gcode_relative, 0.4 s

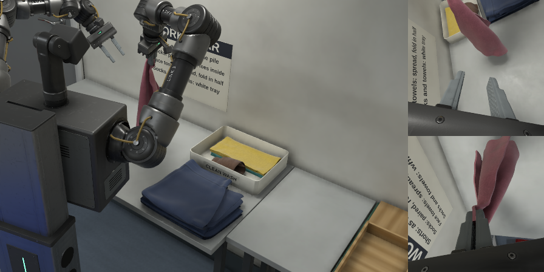R 570 -35 1126, 36 22 -91, -92 24 -31, 3. L 606 132 1097, -2 -68 -73, -67 55 -50, 36. Base. Camera -896 -768 1847, 80 28 -54, 36 -93 5

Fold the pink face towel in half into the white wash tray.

T1 G91 G1 X-1.5 Y-3.9 Z3.8 A-4.7 B0.2 C-2.0 S0.4
T2 G91 G1 X1.6 Y28.7 Z23.2 A1.0 B13.8 C13.6 S45.2
